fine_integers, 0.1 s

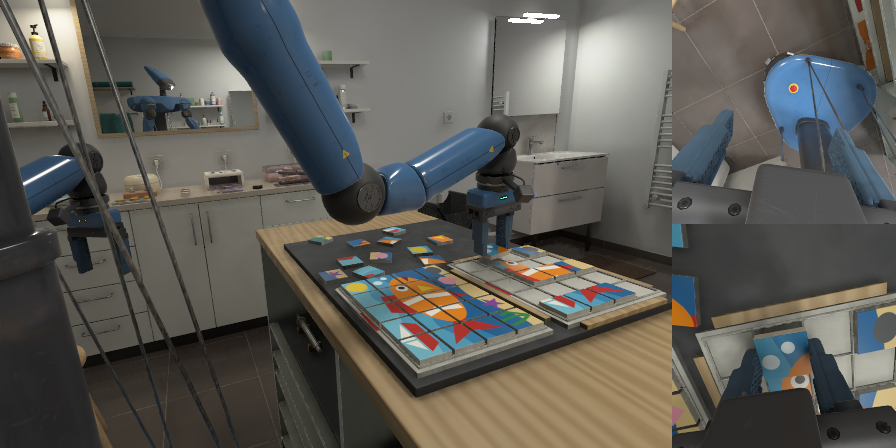R 424 -572 919, 10 -2 -100, 58 -81 7, 47. L 235 217 911, 0 0 -100, 0 -100 0, 94. Base. Camera -368 -460 1172, 93 25 -25, 25 -97 -6
42394,-57210,91887,29430,9521,1345,4690,23508,21683,91099,31379,-18,0,9400,0,0,0

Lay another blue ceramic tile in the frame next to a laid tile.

42404,-57217,91457,29436,9500,1346,3590,23504,21680,91101,31380,-18,1,9400,-13,-11,-2
